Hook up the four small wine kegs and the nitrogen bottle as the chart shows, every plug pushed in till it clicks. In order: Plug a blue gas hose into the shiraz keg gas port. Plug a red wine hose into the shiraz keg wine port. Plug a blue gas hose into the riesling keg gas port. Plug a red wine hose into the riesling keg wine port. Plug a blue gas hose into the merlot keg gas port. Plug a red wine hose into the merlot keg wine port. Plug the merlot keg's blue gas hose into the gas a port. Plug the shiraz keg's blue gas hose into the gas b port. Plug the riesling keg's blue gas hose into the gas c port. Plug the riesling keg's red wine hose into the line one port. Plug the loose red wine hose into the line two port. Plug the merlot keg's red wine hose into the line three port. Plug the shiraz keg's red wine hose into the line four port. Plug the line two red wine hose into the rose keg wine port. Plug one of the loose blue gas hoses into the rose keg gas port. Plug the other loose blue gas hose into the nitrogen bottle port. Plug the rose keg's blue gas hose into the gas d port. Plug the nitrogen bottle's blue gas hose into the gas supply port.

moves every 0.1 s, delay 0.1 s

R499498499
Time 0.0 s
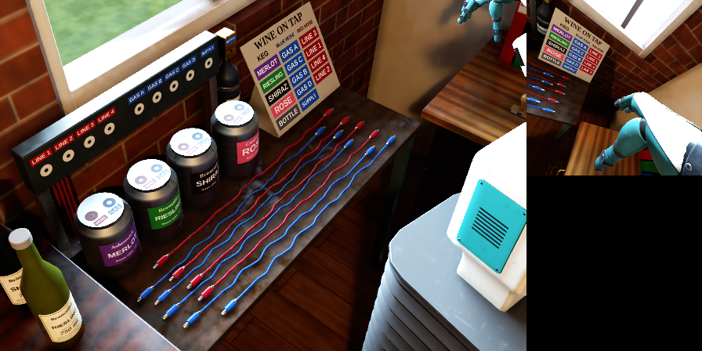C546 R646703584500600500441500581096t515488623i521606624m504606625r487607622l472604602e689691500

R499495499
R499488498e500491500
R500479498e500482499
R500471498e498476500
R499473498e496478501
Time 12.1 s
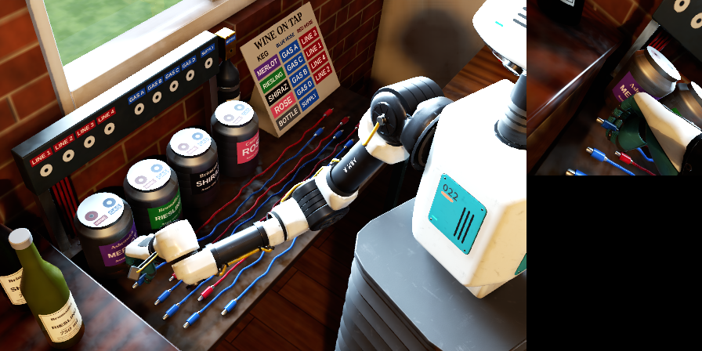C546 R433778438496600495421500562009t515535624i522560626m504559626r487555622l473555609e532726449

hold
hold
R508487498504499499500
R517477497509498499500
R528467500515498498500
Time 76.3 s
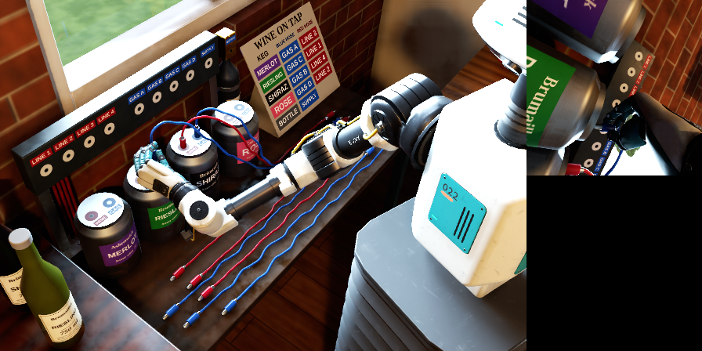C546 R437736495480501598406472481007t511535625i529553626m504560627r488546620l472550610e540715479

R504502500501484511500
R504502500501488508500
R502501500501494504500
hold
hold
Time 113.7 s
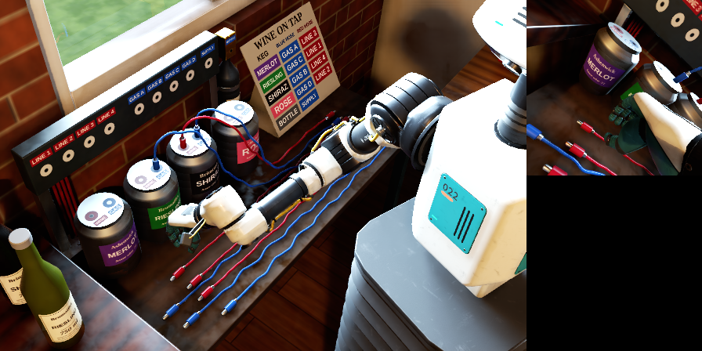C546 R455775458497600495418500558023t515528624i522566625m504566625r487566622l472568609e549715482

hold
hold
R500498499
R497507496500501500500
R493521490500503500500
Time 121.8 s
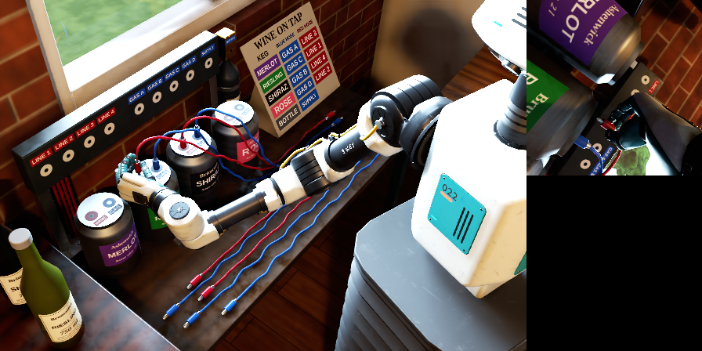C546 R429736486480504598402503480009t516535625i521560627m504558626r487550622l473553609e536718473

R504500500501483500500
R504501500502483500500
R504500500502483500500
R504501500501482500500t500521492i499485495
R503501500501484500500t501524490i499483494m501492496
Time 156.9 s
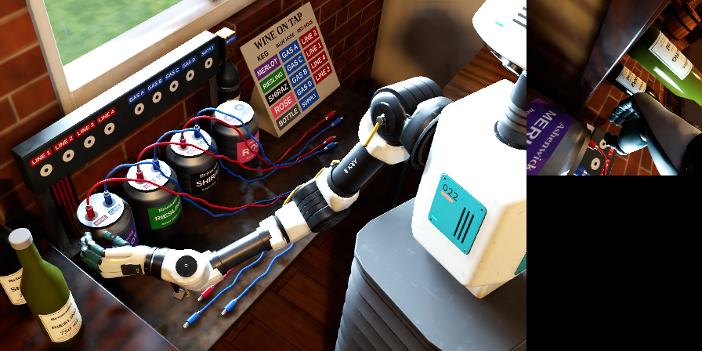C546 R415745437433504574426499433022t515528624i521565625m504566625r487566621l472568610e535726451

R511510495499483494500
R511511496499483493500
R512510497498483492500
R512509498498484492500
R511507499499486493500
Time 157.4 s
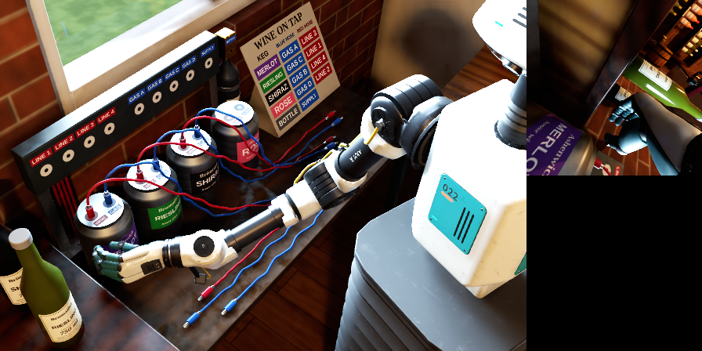C546 R420751435416515551449504414022t515528624i521565625m504566625r487566621l472568610e540723466

R509505499500489494500
R505502499500494496500
hold
hold
R501497499500500500500
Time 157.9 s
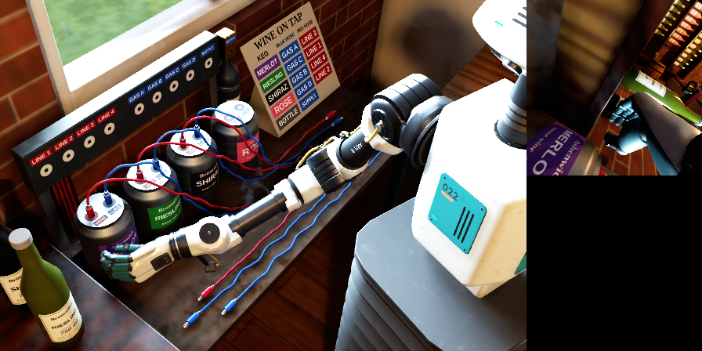C546 R422753434412520543458507410022t515528624i521565625m504566625r487566621l472568610e541721471

hold
R501498499500499500500
R501499499500497499500
R504500499499493496500
R508502499499489492500
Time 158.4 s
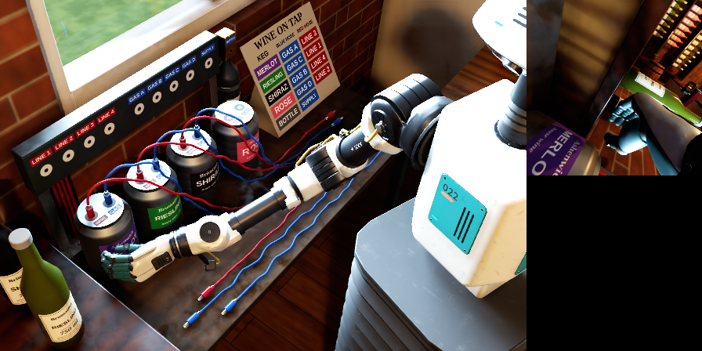C546 R422754434411523538462507408022t515528624i521565625m504566625r487566621l472568610e541719474

R514505499499485487500e494478532
R519507500499482483500e492471535
R523509501501483481500e491469533
R525509502502486481500
R521506502502491484500
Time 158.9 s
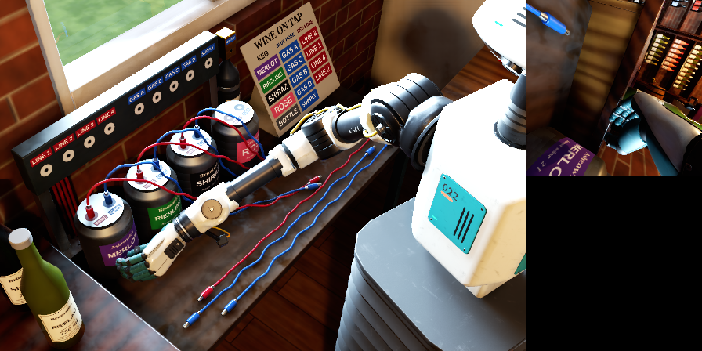C546 R432759435413547515491514401022t515528624i521565625m504566625r487566621l472568610e538706489

R513503500501495490500
hold
hold
hold
R501498499
hold
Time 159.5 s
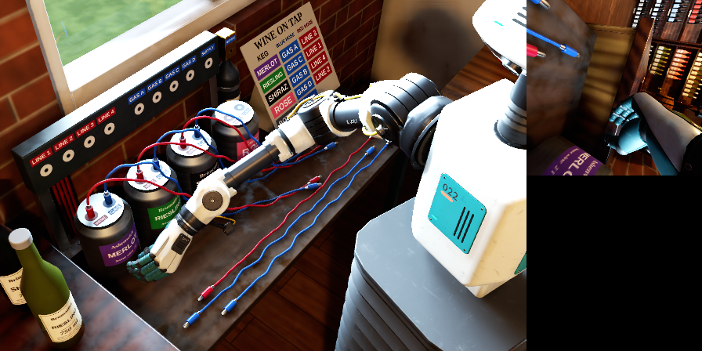C546 R435761435417554511496515401022t515528624i521565625m504566625r487566621l472568610e537703492

R504499499501498497500
R508500499501496493500
R514502501502494488500
R519503503502493485500
R523503504502492483500
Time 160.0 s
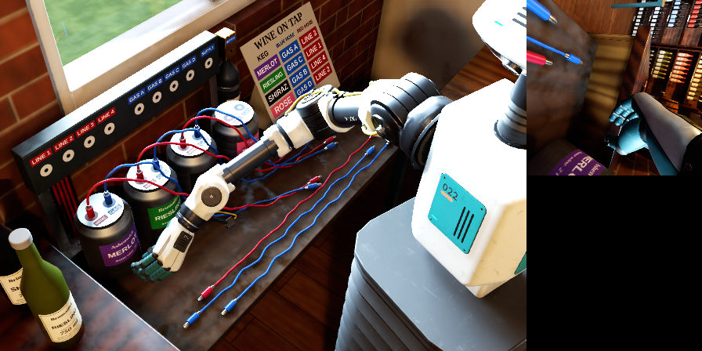C546 R439762436423563508504517401022t515528624i521565625m504566625r487566621l472568610e534698495

R524503505502492482500
R526502505503493482500
R527502506503494482500
R530502506504494481500
R532503507504494481500
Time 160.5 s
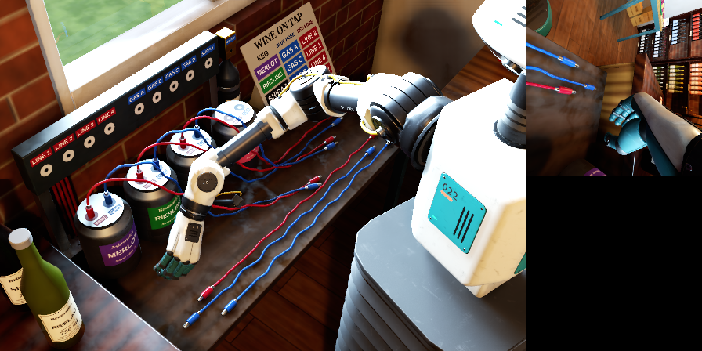C546 R453765439445583502521517404022t515528624i521565625m504566625r487566621l472568610e531689499

R534502506504494481500
R536503506503494482500
R538503506503494482500
R540503507503494481500
R541503508504495481500
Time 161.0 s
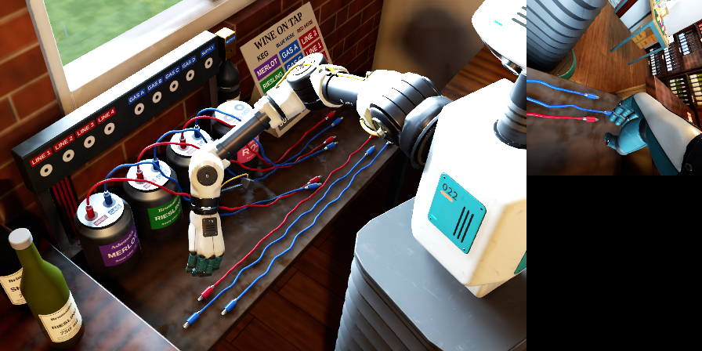C546 R472768442473596503536513408022t515528624i521565625m504566625r487566621l472568610e530685501

R542504508504495481500
R536503507504495484500
R528502505503496487500
R515500503502498493500
R507499501
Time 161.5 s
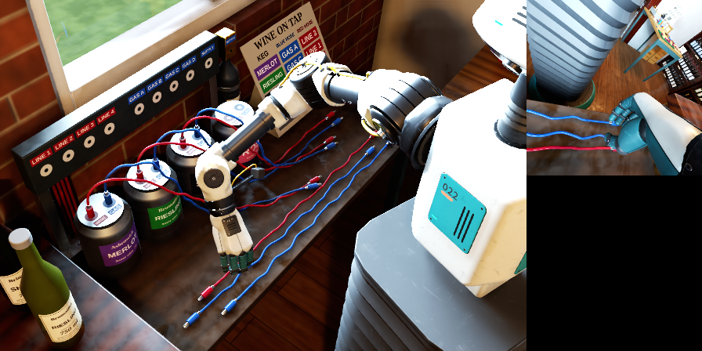C546 R490770446499600508547507412022t515528624i521565625m504566625r487566621l472568610e532686502

R501498499500500499500
hold
R499499499
hold
B497498499
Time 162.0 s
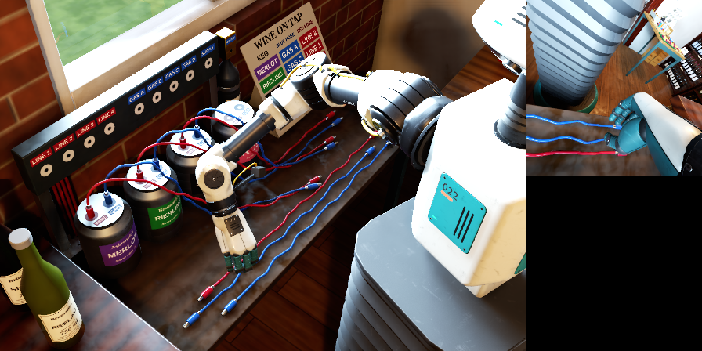C546 R491770447501600508547506412022t515528624i521565625m504566625r487566621l472568610e532686502

B493494496
B488489493
B483485490
B479482488
B475479486
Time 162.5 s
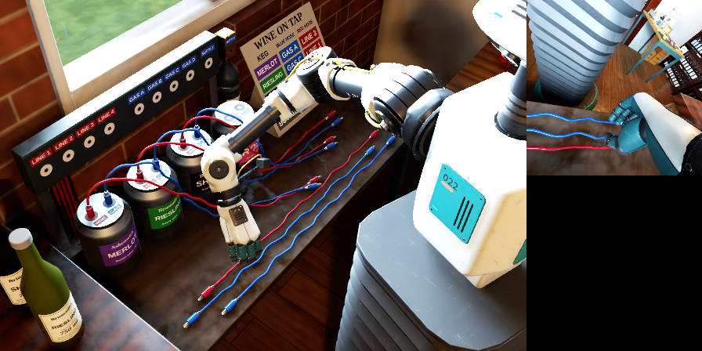C546 R495770460501600508544506410022t515528624i521565625m504566625r487566621l472568610e538686511

R502498499 B472477484
B469475482
B468473481
B467472480
B466472480
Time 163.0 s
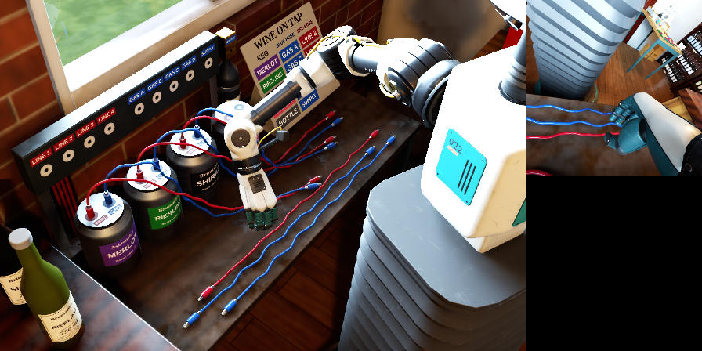C546 R506770483502600508539506408022t515528624i521565625m504566625r487566621l472568610e552686534

B466472480
B467472481
B469473482
B471476483
B474479485
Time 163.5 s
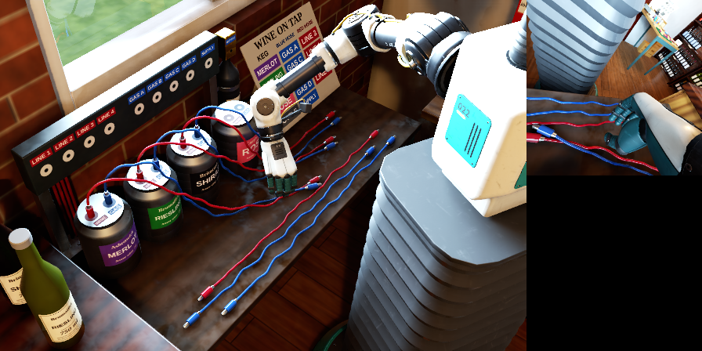C546 R519770509502600507532506406022t515528624i521565625m504566625r487566621l472568610e568686556

B477481487
B482484489
B486488491
B491492495
hold
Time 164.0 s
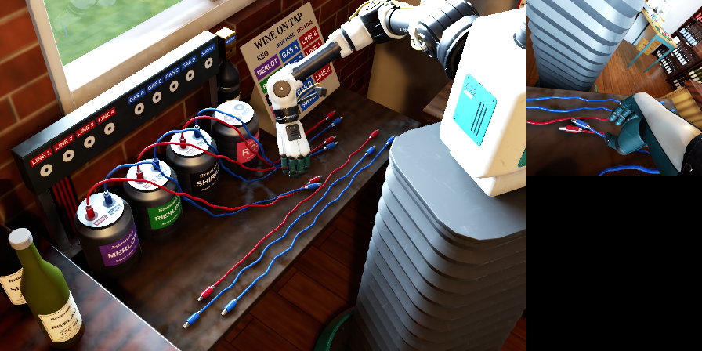C546 R527770522502600507529506404022t515528624i521565625m504566625r487566621l472568610e578686568

hold
hold
hold
hold
hold
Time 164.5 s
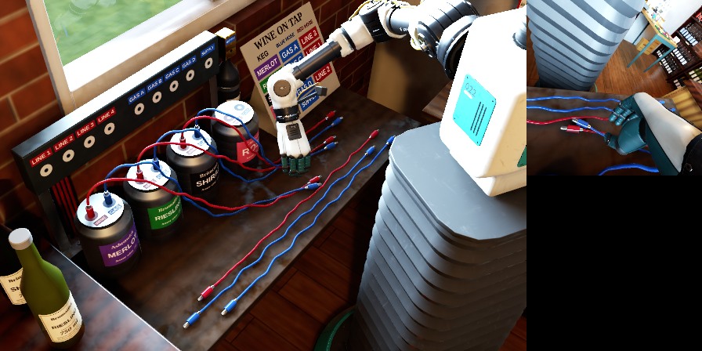C546 R526770522502600508529507404022t515528624i521565625m504566625r487566621l472568610e578686568

hold
hold
hold
R507509499498498496500
R514518499495495493500
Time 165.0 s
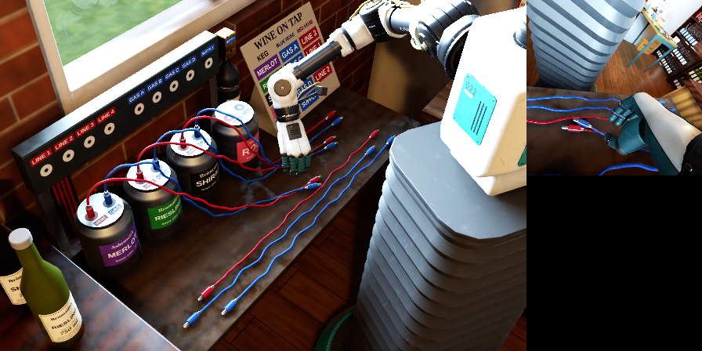C546 R527771522504600507530505405022t515528624i521565625m504566625r487566621l472568610e578688567

R513516499
hold
hold
hold
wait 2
R499499499
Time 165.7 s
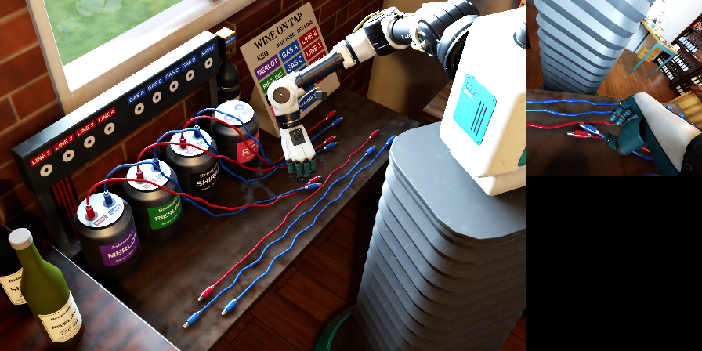C546 R531775522508600503533500406022t515528624i521565625m504566625r487566621l472568610e580694564

hold
hold
hold
R520508501500498499500
R538518504500496499500
R542526506
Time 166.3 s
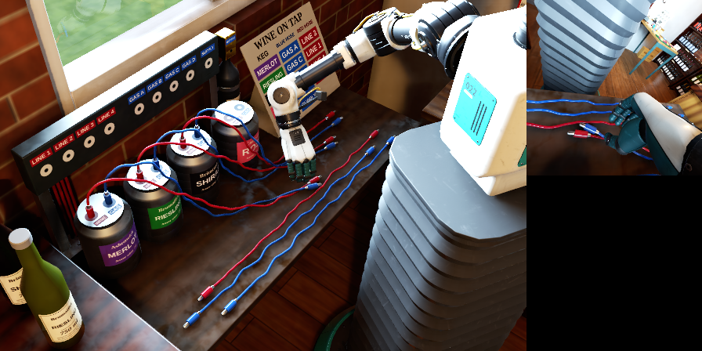C546 R538779523509600503536500407022t515528624i521565625m504566625r487566621l472568610e584693565

R530526506500498500500
R517524504
R506518501
R498511500
R493504501
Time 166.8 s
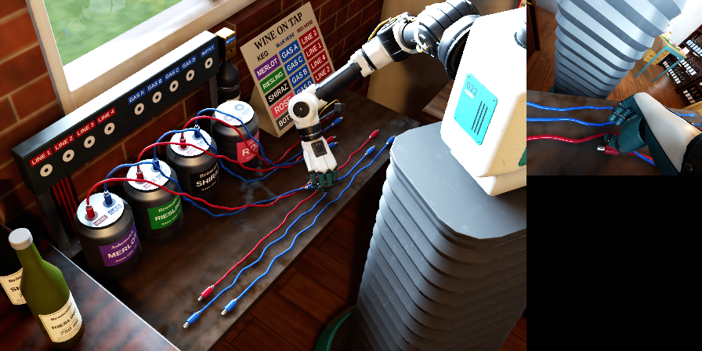C546 R546790525509600503537500407022t515528624i521565625m504566625r487566621l472568610e590699562

R487500502
R484499500
R481499498
R481499496
R483498497
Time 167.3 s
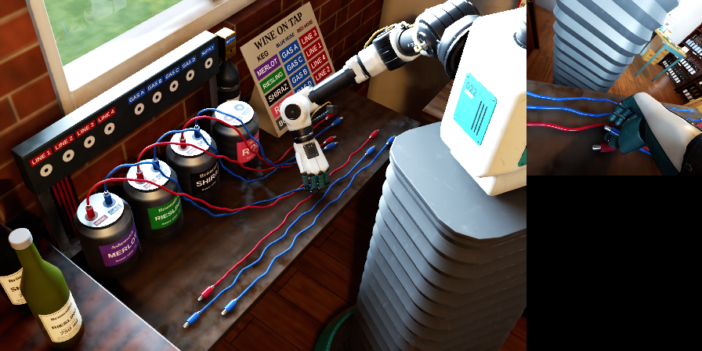C546 R539790525509600503537500407022t515528624i521565625m504566625r487566621l472568610e585703558

R488499499
R492499502
R495499504
hold
hold
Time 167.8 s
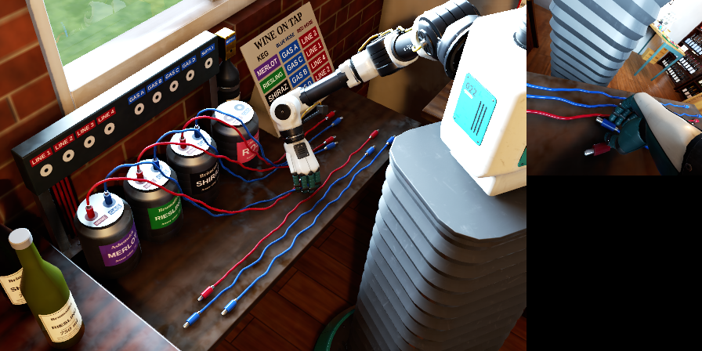C546 R534790526509600503537500407022t515529624i521565625m504566625r487566621l472568610e582704557

Rt500499500
hold
hold
R501500497500497500500
R502502496500495501500
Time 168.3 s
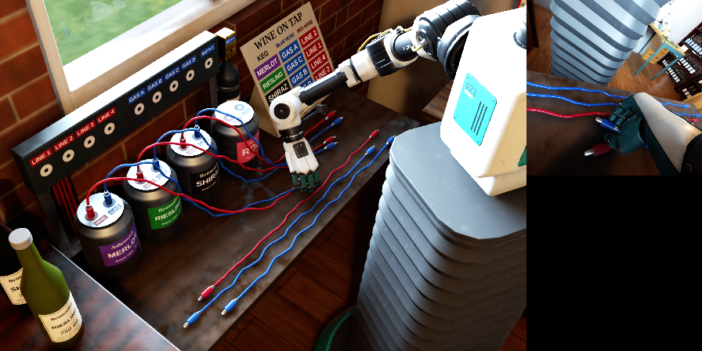C546 R534790526509600503538500407022t515528624i521565625m504566625r487566621l472568610e582704556

R501504496500496501500
R501505498500498500500
hold
R500501499
hold
